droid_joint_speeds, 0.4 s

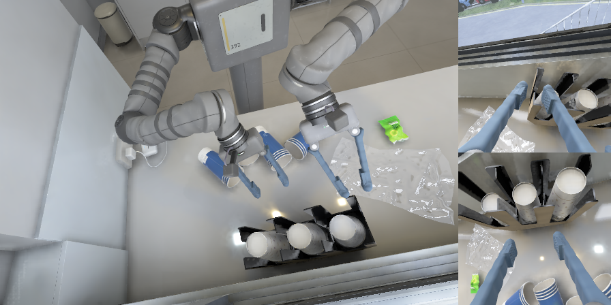R joints 76 37 -54 104 -146 106 33, 631 -125 266, 50 30 -81, -4 -93 -37, 64. L joints 119 11 -107 84 -141 88 34, 723 21 368, 81 13 -58, -12 -92 -37, 26. Camera 825 -194 866, -47 0 -88, 28 95 -16

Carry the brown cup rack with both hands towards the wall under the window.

done
